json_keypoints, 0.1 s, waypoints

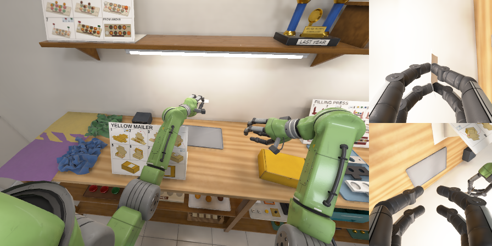R 574 -142 338, 48 52 -71, 2 80 60, 20, tips 19 -18 147, 18 18 146, -18 18 147, -18 -18 147. L 768 110 326, 93 -29 -21, -23 -4 -97, 0, tips 18 6 146, 18 -5 146, -18 -1 143, -18 11 147. Base. Camera 115 21 748, 72 19 -66, 26 -97 0
{"right": {"points": [516.5, -204.0, 422.7, 574.0, -157.8, 326.0, 574.8, -126.0, 349.9], "thumb": [18.6, -18.0, 146.6], "index": [18.4, 17.9, 146.3], "middle": [-18.4, 17.6, 146.6], "ring": [-18.4, -17.8, 146.8]}, "left": {"points": [656.5, 144.6, 351.6, 766.1, 109.4, 316.1, 770.8, 110.1, 335.5], "thumb": [18.2, 5.7, 146.1], "index": [18.4, -5.3, 146.4], "middle": [-18.4, -1.2, 143.4], "ring": [-18.4, 10.6, 146.8]}, "base": [0.0, 0.0, 0.000]}

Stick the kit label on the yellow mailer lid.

{"right": {"points": [517.0, -202.5, 424.0, 574.1, -157.4, 326.5, 575.2, -125.2, 350.3], "thumb": [18.6, -18.2, 146.8], "index": [18.4, 18.1, 146.4], "middle": [-18.4, 17.8, 146.6], "ring": [-18.4, -17.9, 146.8]}, "left": {"points": [656.8, 145.2, 351.2, 766.3, 110.0, 315.8, 771.0, 110.7, 335.2], "thumb": [18.6, -6.5, 140.1], "index": [18.4, 12.8, 137.3], "middle": [-17.4, 10.7, 136.5], "ring": [-17.4, -0.6, 142.6]}, "base": [8.1, -85.8, 0.000]}
